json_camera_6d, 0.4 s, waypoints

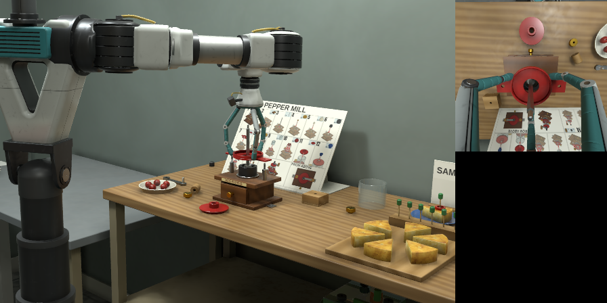R 64 6 1909, -1 98 22, -30 -21 93, 87, tips 0 -50 199, 43 25 199, -43 26 199. Base. Camera 566, 1 -98 -21
{"arm": {"position": [0.064, 0.006, 1.909], "rotation": [-0.954, 0.052, -0.296, -0.301, -0.210, 0.930], "gripper": 0.087, "thumb": [0.000, -0.050, 0.199], "index": [0.043, 0.025, 0.199], "middle": [-0.043, 0.026, 0.199]}, "base": [0.000, 0.000, 0.000]}

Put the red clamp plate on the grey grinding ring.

{"arm": {"position": [0.064, 0.017, 1.911], "rotation": [-0.949, 0.053, -0.312, -0.316, -0.209, 0.926], "gripper": 0.073, "thumb": [0.000, -0.031, 0.196], "index": [0.019, 0.010, 0.195], "middle": [-0.018, 0.010, 0.195]}, "base": [0.000, 0.000, 0.000]}
